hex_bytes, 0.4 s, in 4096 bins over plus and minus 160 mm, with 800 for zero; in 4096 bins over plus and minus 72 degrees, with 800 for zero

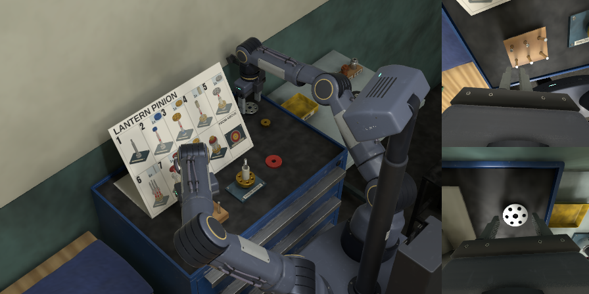R 52 1473 1622, 0 100 0, 66 0 76, 71. L -105 1407 1111, 1 100 0, 93 -1 37, 16. Base. Camera 1504, -2 72 69, 100 3 0

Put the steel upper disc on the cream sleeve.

8057F98AD8008008005B6800800800800800800DA3800800800
